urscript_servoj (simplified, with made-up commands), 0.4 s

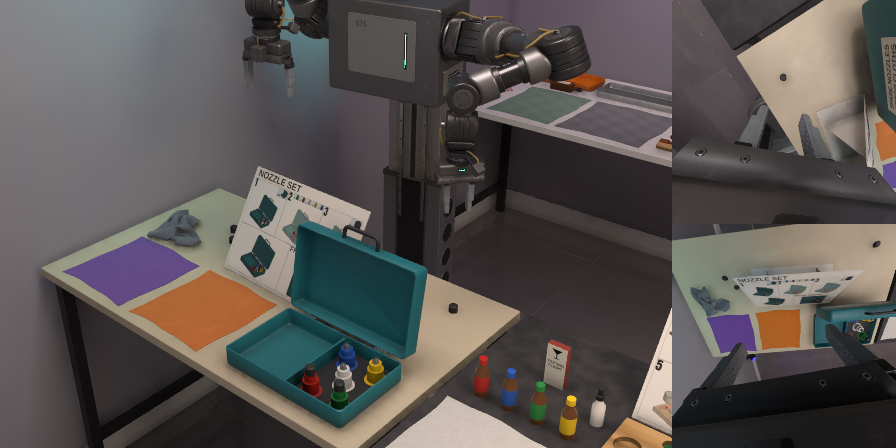R joints 147 -2 -144 96 -30 52 -172, 519 -85 551, 0 0 -100, 0 100 0, 110. L joints 113 57 -128 125 -68 0 16, 408 384 304, 0 0 -100, 67 -74 0, 44. Torso joints 920. Base. Camera 2070 1166 1230, -73 -50 -47, -56 83 -2
right: servoj([2.5597, -0.0284, -2.5131, 1.6673, -0.5161, 0.9057, -3.0046])
right: rq_move(0)
left: servoj([1.9695, 0.9878, -2.2329, 2.1776, -1.1877, 0.0025, 0.2804])
left: rq_move(153)
set_torso([0.920])
set_base([0.000, 0.000, 0.0000])

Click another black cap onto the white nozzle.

right: servoj([2.5596, -0.0275, -2.5129, 1.6692, -0.5162, 0.9043, -3.0042])
left: servoj([1.6759, 0.9824, -2.1617, 2.0601, -1.0948, -0.1751, 0.1808])
set_base([0.000, 0.000, 0.0006])
